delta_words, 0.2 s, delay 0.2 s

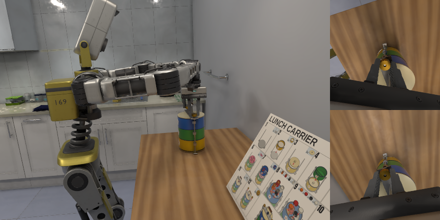R 118 277 1042, 0 100 0, -100 0 0, 24. L 103 277 1196, 0 100 0, 91 0 -41, 24. Base. Camera 481, -1 24 97, 100 6 0

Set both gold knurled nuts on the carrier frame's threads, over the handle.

R down 3 cw 12 close 9 L down 3 cw 11 close 10 B500500500
